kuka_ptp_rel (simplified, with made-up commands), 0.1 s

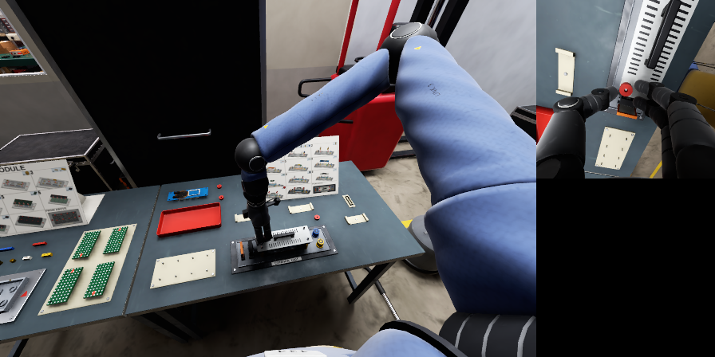R joints 105 24 -121 128 -63 -5 -2, 544 -68 111, 0 -1 -100, -98 -20 0, 26, tips 0 -25 177, 15 23 178, -15 24 178. Torso joints 803. Base. Head -12 43. Camera 138 -22 773, 71 -14 -68, -20 -98 0

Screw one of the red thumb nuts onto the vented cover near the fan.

PTP_REL {A1 0.49, A2 -0.31, A3 -0.70, A4 0.07, A5 0.77, A6 -0.03, A7 -10.36}
GRIP(26.0)
